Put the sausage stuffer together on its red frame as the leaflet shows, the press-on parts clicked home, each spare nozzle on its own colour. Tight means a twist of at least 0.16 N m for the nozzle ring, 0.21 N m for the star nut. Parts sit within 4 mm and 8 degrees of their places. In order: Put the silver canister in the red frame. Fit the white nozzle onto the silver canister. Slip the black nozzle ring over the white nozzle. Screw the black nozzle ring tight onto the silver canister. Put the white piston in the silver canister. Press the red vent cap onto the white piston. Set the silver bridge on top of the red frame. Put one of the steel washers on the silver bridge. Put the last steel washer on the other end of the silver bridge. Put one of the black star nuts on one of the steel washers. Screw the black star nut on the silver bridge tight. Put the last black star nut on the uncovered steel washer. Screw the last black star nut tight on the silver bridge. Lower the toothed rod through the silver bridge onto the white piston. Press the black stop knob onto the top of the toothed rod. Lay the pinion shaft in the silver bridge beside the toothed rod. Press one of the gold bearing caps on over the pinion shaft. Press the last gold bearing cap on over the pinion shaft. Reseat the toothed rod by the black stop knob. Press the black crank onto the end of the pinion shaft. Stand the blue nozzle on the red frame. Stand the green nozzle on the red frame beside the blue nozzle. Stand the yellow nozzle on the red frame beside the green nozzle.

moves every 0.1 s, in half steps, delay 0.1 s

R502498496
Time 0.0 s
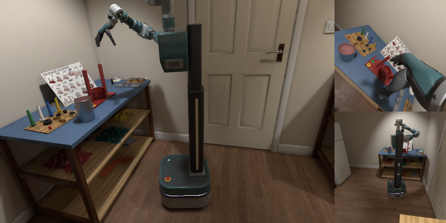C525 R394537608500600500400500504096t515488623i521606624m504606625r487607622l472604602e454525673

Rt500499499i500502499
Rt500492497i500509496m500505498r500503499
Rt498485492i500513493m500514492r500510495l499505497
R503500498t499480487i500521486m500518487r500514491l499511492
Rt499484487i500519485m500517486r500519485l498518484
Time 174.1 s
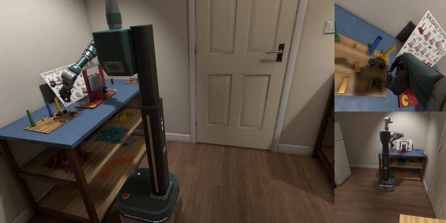C525 R318621570498600500419498559003t518533606i518559608m506544566r490542558l478541553e379538616

R529406553500482500500l501500499e566434562
R527406555501482499500r500501499
R527410558501482499500
R529412562500484500500i501495498
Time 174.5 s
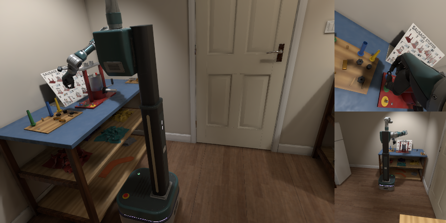C525 R323601583497600501412497547003t518533607i518559608m506544565r490542558l479541552e393524630

R532418568500486500500t500502499i501496499m500500501r500500501l500500501
R535424573500486497500m500500502r500499502l500499502e598468540
R536432577500486497500i501496498e601480535
R536438583499488499500m500500502r500499502e606494532
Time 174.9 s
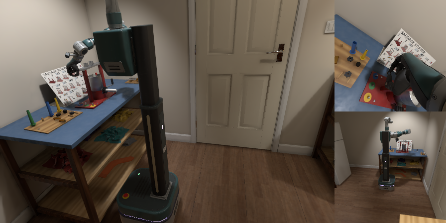C525 R330584598497600500407497537003t518533607i519558609m506544566r490542559l478541553e414516640

R536450586499490499500e599506525
R533458580499490499500e589508518
R526470565499492499500e564512509
R517478548500494497500
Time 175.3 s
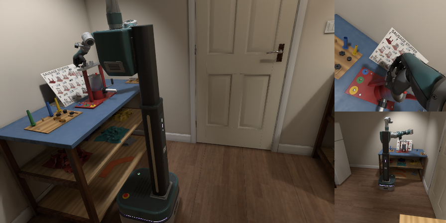C525 R337574616498600499405498530004t518533607i519558608m506544567r490541560l478540554e434516645

R510488524501496499500
hold
hold
hold
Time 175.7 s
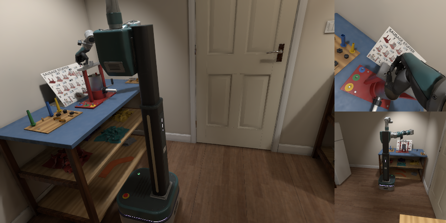C525 R339572621498600499404499528004t518533607i519558608m506544567r490541560l478540554e440518646

R500500497
R499504499
R499506499
R500508497501500499500
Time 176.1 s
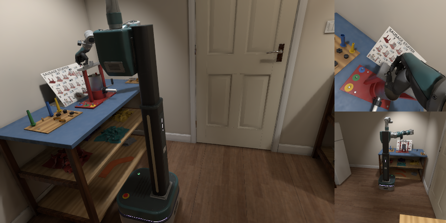C525 R338573621499600499404499528004t518533607i519558608m506544567r490541560l478540554e440518646

R500510497
R500510497
R501510496
R503510497
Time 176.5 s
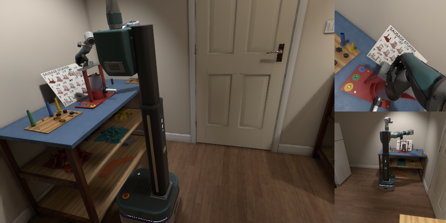C525 R338575621499600500404499528004t518533607i519558608m506544567r490541560l478540554e439518646

R503510497
R501510499
R500508497
R501504496
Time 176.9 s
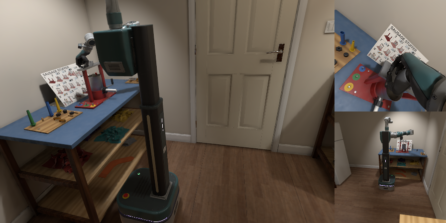C525 R338577621499600500404499528004t518533607i519558608m506544567r490541560l478540554e439519646

hold
R503500497
hold
Rt500502499i500497498l501500501
Rt500501500i500499500l500500501
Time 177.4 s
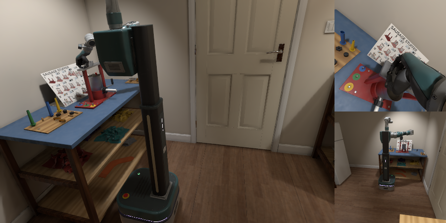C525 R338578621499600500404499528004t518533607i519558608m506544567r490541560l478540554e439519646

Rt500499500i500501500l500500499
Rt500498500i500502500l500500499
Rt500497500i500503500
Rt500494501i499507500m500500503r500500502l500500502
